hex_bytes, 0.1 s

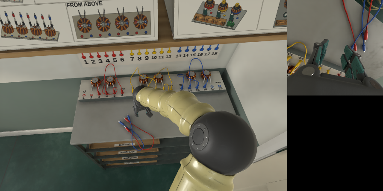R -36 874 463, -5 98 17, -96 0 -27, 50. Base. Camera 965, -2 84 54, 100 3 0

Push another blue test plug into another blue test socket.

7DE8828167F58826C48EB800800800
